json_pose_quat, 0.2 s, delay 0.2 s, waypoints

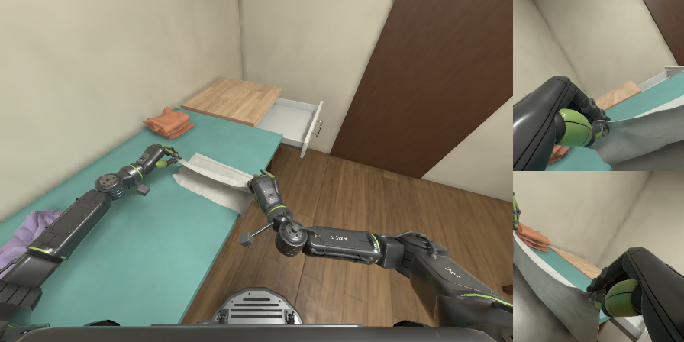R 447 18 903, 67 34 -66, 65 17 74, 0, tips 16 43 124, 23 52 126, 3 48 126, -12 47 122, -28 90 109. L 585 310 900, 62 -42 -67, -63 24 -74, 0, tips 14 -40 125, 22 -49 125, 4 -48 126, -12 -47 122, -28 -49 110. Base. Head 0 48. Camera 101 2 1361, 67 0 -74, 0 -100 0
{"right": {"position": [0.447, 0.018, 0.903], "rotation": [0.188, 0.532, 0.741, 0.365], "gripper": 0.000, "thumb": [0.016, 0.043, 0.124], "index": [0.023, 0.052, 0.126], "middle": [0.003, 0.048, 0.126], "ring": [-0.012, 0.047, 0.122], "little": [-0.028, 0.090, 0.109]}, "left": {"position": [0.585, 0.310, 0.900], "rotation": [0.163, -0.489, 0.771, -0.373], "gripper": 0.000, "thumb": [0.014, -0.040, 0.125], "index": [0.022, -0.049, 0.125], "middle": [0.004, -0.048, 0.126], "ring": [-0.012, -0.047, 0.122], "little": [-0.028, -0.049, 0.110]}, "base": [0.000, 0.000, 0.000], "head": [0.001, 0.837]}

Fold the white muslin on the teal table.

{"right": {"position": [0.422, 0.028, 0.889], "rotation": [0.187, 0.534, 0.738, 0.368], "gripper": 0.001, "thumb": [0.017, 0.060, 0.117], "index": [0.020, 0.040, 0.121], "middle": [0.005, 0.043, 0.123]}, "left": {"position": [0.562, 0.319, 0.886], "gripper": 0.001, "thumb": [0.016, -0.060, 0.117], "index": [0.020, -0.037, 0.121], "middle": [0.005, -0.042, 0.123], "little": [-0.028, -0.050, 0.110]}}
